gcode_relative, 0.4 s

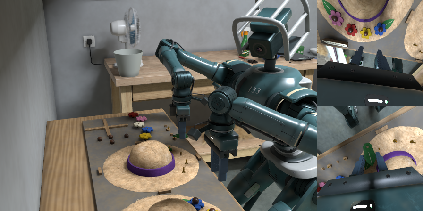R 347 -49 91, 0 0 -100, 24 97 0, 33. L 374 321 140, 0 -1 -100, -3 -100 1, 40. Base. Camera 756 1083 639, -26 -90 -34, -96 28 -2

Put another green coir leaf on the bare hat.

T1 G91 G1 X12.9 Y88.0 Z-7.1 A0.1 B-0.1 C29.6 S28.8
